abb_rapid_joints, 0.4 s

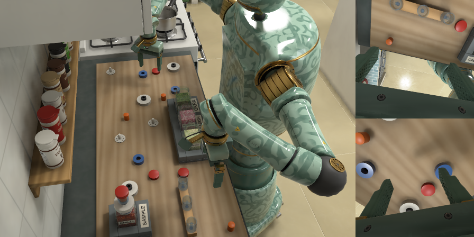R joints 105 60 -107 122 -120 94 -25, 399 -261 110, 0 1 -100, 84 -53 0, 74. L joints 144 92 -116 131 156 -138 94, 301 397 241, -1 0 -100, 0 -100 0, 110. Torso joints 353. Base. Camera 499 969 1037, -12 -69 -71, -98 18 0
T_ROB_R: MoveAbsJ [105.0,59.9,-107.4,122.0,-119.6,94.4,-24.5], vmax, fine, tool0;
T_ROB_R: g_MoveTo 73.8;
T_ROB_L: MoveAbsJ [143.9,92.1,-115.6,130.8,156.4,-138.0,93.8], vmax, fine, tool0;
T_ROB_L: g_MoveTo 110.0;
Set_torso [353.1];
Set_base [0.0,0.0,0.0];

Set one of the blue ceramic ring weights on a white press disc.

T_ROB_R: MoveAbsJ [100.4,64.2,-108.6,111.8,-120.3,89.6,-26.8], vmax, fine, tool0;
T_ROB_L: MoveAbsJ [143.9,92.1,-115.6,130.8,156.4,-138.1,93.9], vmax, fine, tool0;
Set_base [0.2,0.2,0.0];
